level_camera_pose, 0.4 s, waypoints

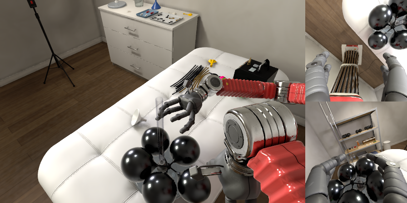R 29 522 483, -75 9 -65, -61 29 74, 50, tips 18 -33 146, 18 33 147, -18 65 147, -18 -66 147. L 140 466 189, 0 100 0, -5 0 100, 126, tips 18 74 147, 18 -74 147, -18 -74 147, -18 74 147. Camera 759, -4 67 74, 100 5 0
R507630371425509435439529574050t500500500i500500500m500500500r500500500 L535617297500600500495500600126t500500500i500500500m500500500r500500500

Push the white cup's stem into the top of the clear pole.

R501633385424529441479574563049m500500499r500499500
